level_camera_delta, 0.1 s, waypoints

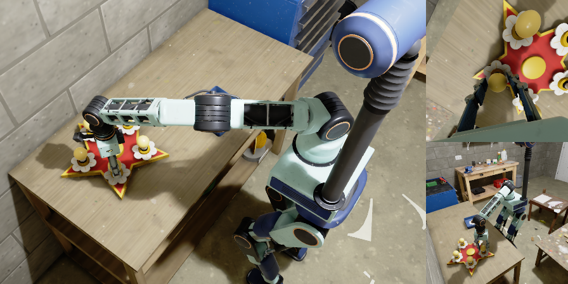R -294 1171 754, 0 100 0, -33 0 94, 55. Camera 1260, 2 81 59, 100 -3 0

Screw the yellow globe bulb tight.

R501500501500470500499
